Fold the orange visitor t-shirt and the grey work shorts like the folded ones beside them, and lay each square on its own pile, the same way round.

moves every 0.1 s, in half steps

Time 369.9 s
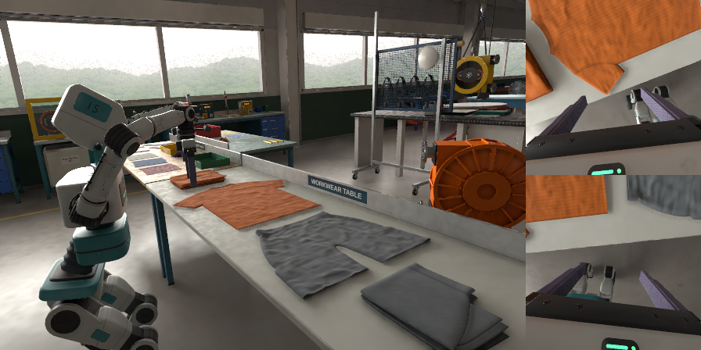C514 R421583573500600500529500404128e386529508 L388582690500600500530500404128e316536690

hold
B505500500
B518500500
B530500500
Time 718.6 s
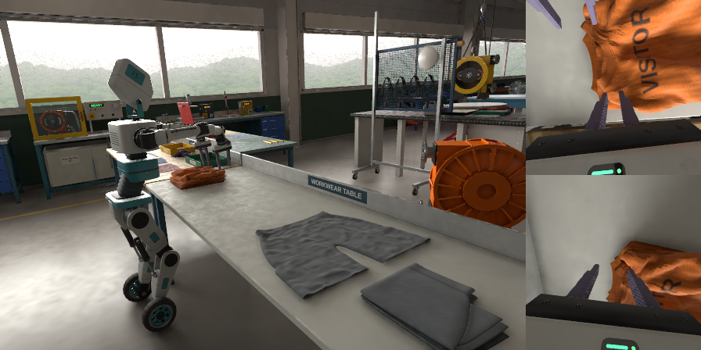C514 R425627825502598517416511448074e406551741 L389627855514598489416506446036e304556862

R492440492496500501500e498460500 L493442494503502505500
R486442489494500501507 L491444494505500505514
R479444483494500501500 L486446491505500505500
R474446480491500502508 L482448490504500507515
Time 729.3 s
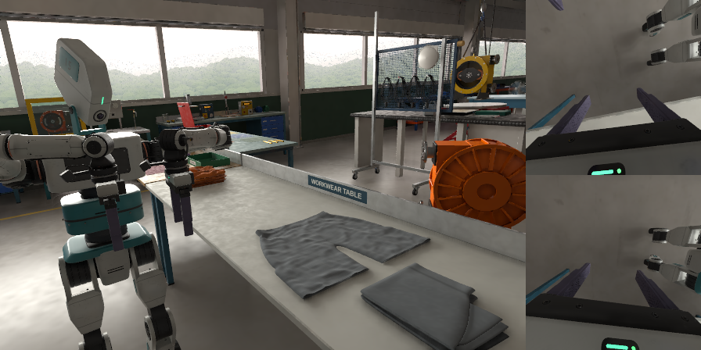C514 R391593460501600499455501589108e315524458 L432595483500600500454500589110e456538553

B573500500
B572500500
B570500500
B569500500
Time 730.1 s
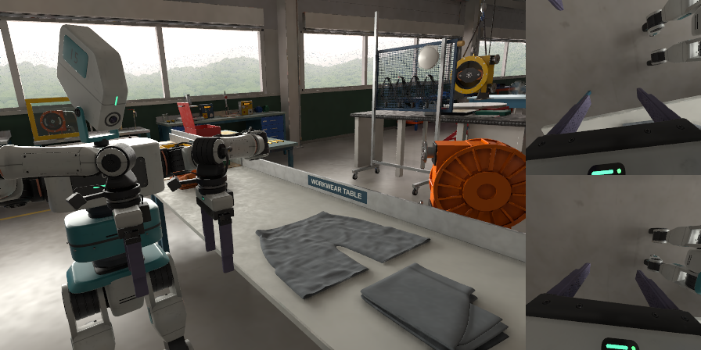C514 R423593409501600499455501589108e347524407 L464595432500600500454500589110e488538502

B558500500
B555500501
B552500501
B548500500
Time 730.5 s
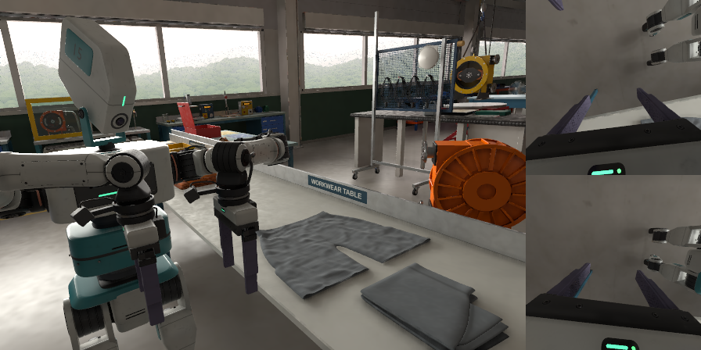C514 R437593388501600499455501589108e361524386 L478595411500600500454500589110e502538481

B545500500
B541500500
B537500500
B533500500
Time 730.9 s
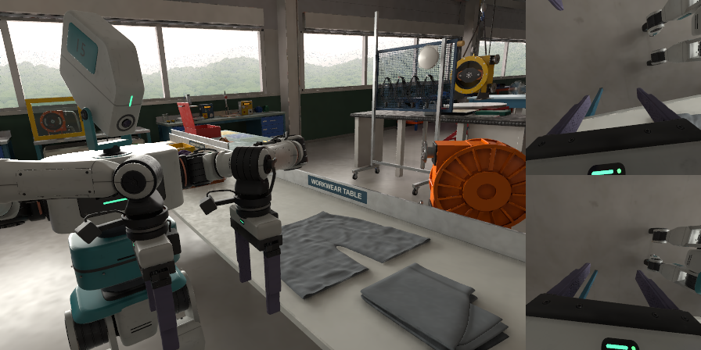C514 R447593373501600500455501589108e371524370 L487595395500600500454500589110e511538466

B530500500
B526500500
B521500500
B516500500
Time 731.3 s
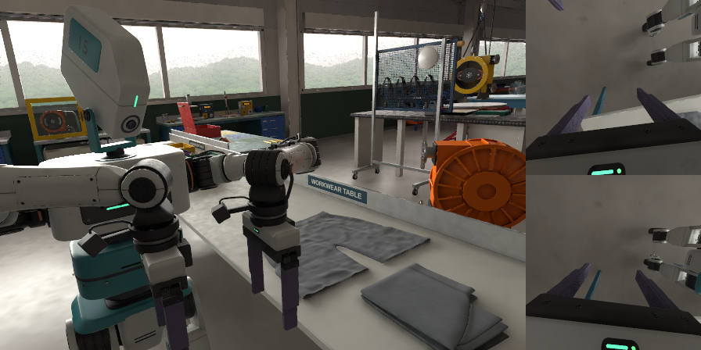C514 R453593363501600500455501589108e377524360 L494595385499600500454499589110e518538456

B512500500
B508500500
hold
B501500502
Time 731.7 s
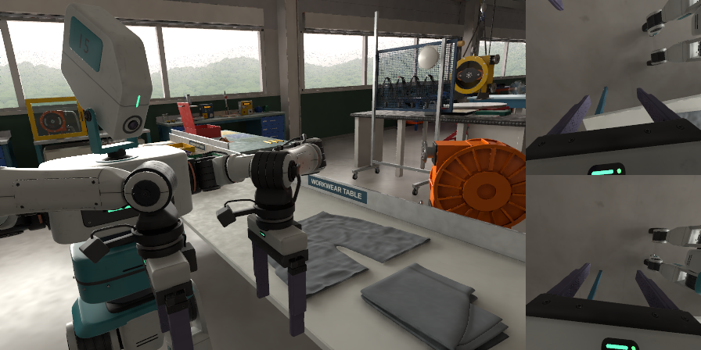C514 R455593360501600500455501589108e379524357 L496595382499600500454500589110e520538453

B500500508
B500500515
B500500523
L501500502 B500500529
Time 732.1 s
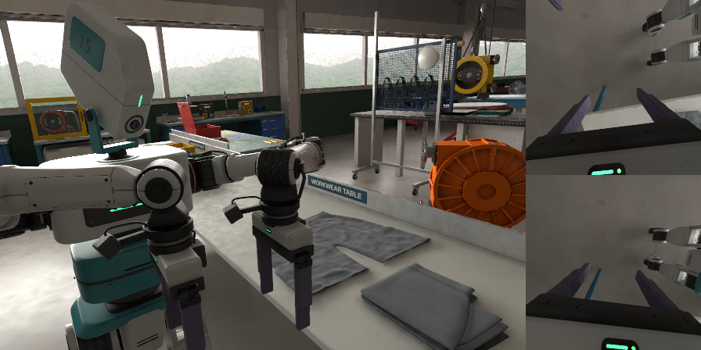C514 R459593362501600500451501587108e383524357 L499595387500600500451500587110e520538458

R501500502 B500500535
B500500542
B500500548
B500500553
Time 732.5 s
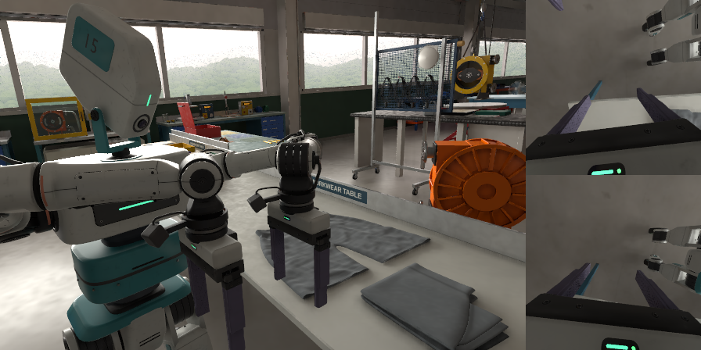C514 R472593372501600500440501580108e397524356 L508595401500600500440500580110e520538474

B500500558
R502500500 B500500563
L501500502 B500500567
B501500571
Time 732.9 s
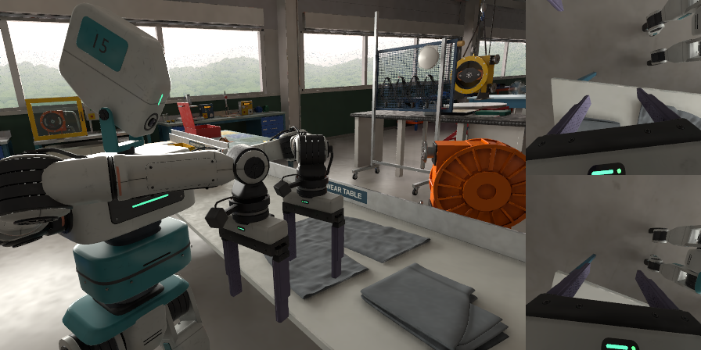C514 R488593388501600500426501568108e418524359 L519595424500600500426500567110e516538498

B500500575
B500500578
B500500580
B500500581
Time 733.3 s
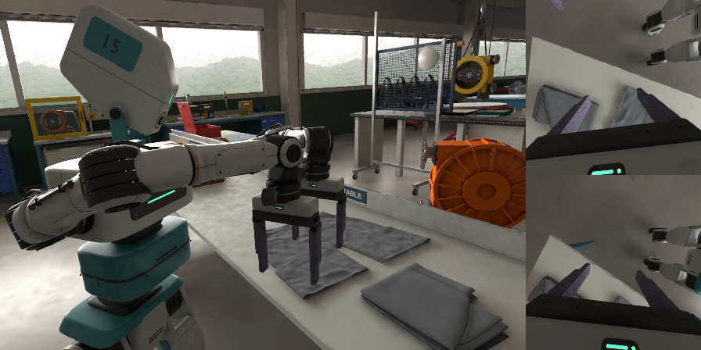C514 R504593412501600500412501548108e443524368 L525595454500600500412500548110e506538526

B500500583
B500500584
B500500583
B500500582
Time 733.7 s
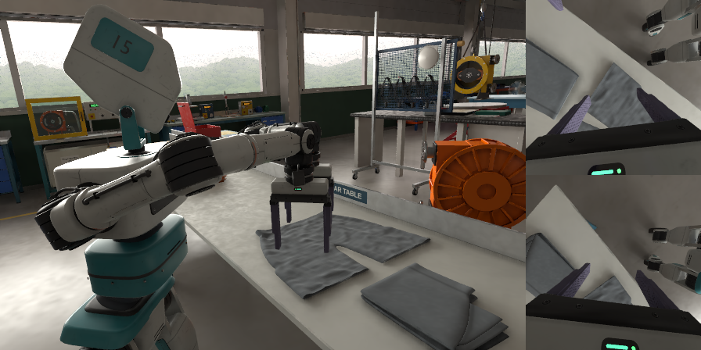C514 R514593438501600500404501528108e466524383 L525595483500600500404500527110e487538552

B500500582
B500500580
B500500578
B500500575
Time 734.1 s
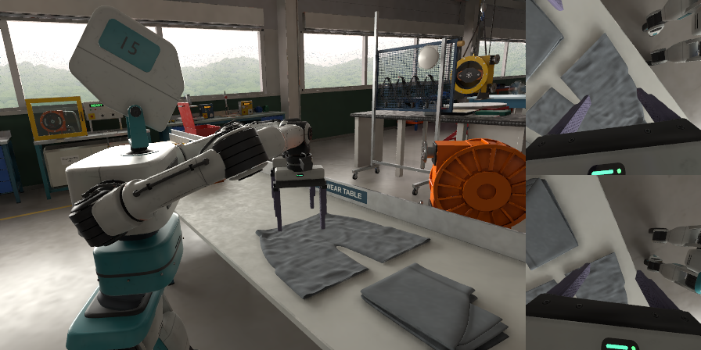C514 R517593472501600500400501500108e484524403 L515595519500600499400500500110e463538572

B500500572
B500500567
B500500563
B500500559
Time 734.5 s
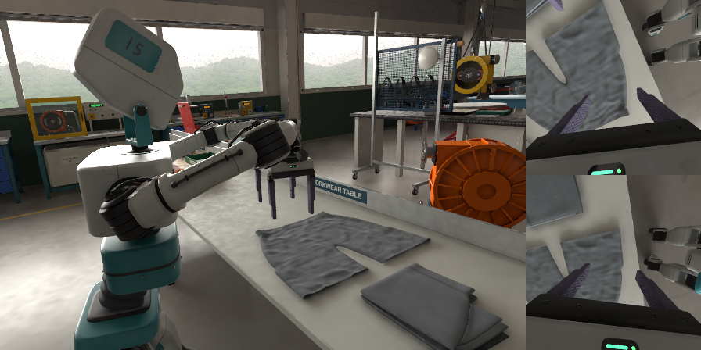C514 R513593497501600501402501479108e495524423 L501595542500600499402500479110e439538584

B500500554
L500500498 B500500548
R500500498 B500500541
B500500535
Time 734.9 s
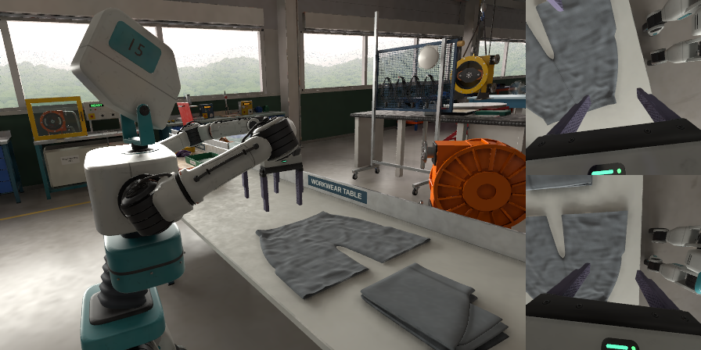C514 R507593514501600501406501465108e501524439 L489595557500600499406500465110e421538589

B500500529
B500500523
B500500516
R500500498 L502500499 B500500509
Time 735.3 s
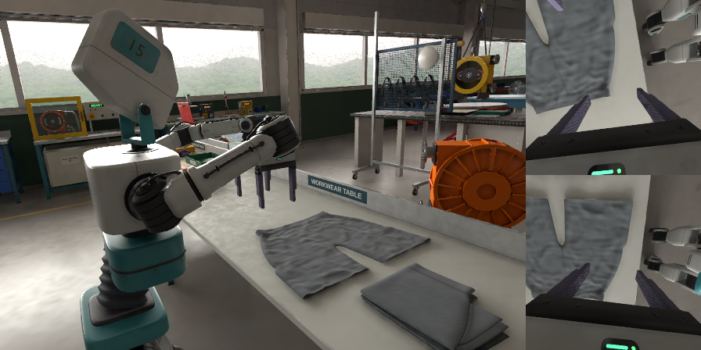C514 R503593522501600501409501458108e503524447 L482595564500600499409500458110e412538591

hold
hold
hold
hold
